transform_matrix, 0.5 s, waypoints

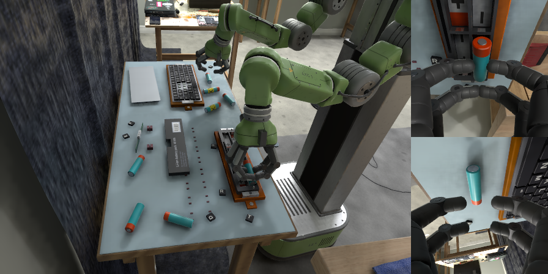R 438 -237 47, 9 -44 -89, 97 -15 17, 28, tips 18 -22 131, 18 21 131, -18 21 131, -18 -22 131. L 495 330 39, 3 31 -95, -99 10 0, 12, tips 18 15 131, 18 -13 131, -18 -6 130, -18 6 130. Base. Camera 752 719 522, -25 -73 -63, -96 27 7
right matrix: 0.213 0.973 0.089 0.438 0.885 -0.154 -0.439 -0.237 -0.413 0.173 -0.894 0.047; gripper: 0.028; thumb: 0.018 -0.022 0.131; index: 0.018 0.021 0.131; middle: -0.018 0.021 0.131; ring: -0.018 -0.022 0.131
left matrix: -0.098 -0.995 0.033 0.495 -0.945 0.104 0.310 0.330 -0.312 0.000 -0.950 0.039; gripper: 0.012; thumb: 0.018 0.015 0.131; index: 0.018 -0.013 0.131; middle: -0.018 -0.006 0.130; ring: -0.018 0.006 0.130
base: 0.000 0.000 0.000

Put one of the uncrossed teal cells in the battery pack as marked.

right matrix: 0.210 0.974 0.089 0.438 0.885 -0.151 -0.440 -0.237 -0.415 0.171 -0.894 0.047; index: 0.018 0.022 0.131; middle: -0.018 0.022 0.131
left matrix: -0.099 -0.995 0.033 0.495 -0.946 0.104 0.306 0.334 -0.308 -0.001 -0.952 0.035; gripper: 0.000; thumb: 0.018 0.012 0.130; index: 0.018 -0.009 0.129; middle: -0.018 -0.003 0.128; ring: -0.018 0.003 0.128
